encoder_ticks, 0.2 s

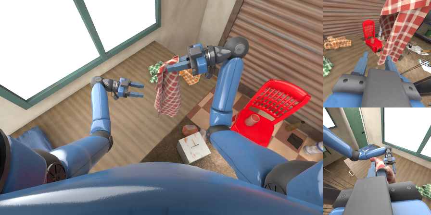R joints 1 27 117 85 -108 -43, 474 -13 1355, -10 95 -31, 99 12 7, 6. L joints 16 19 76 73 -104 -89, 547 135 1090, 5 -95 -31, -100 -5 0, 51. Torso joints 835. Base. Camera 95 3 1743, 47 2 -88, 4 -100 0
2062,2350,3376,3010,816,1561,6,2230,2268,2908,2873,867,1033,51,835,0,0,2048

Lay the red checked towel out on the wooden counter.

2061,2350,3377,3009,816,1561,6,2198,2278,2895,2873,887,1037,52,835,0,0,2048
